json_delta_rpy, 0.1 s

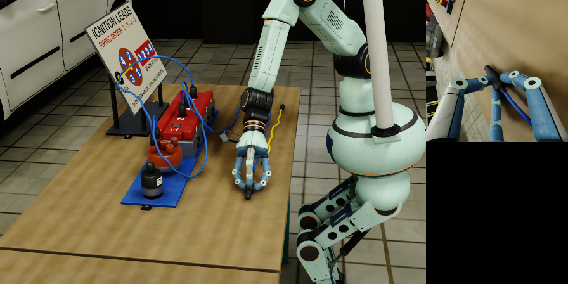R 270 530 20, 0 75 -67, -1 -66 -75, 18, tips 0 -15 143, 16 6 145, -17 7 145. Base. Camera 130 1872 770, 16 -89 -42, -99 -16 -3

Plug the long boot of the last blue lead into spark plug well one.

{"arm": {"position": {"x": 0.3, "y": -0.3, "z": 9.7}, "grip": 0.10}}
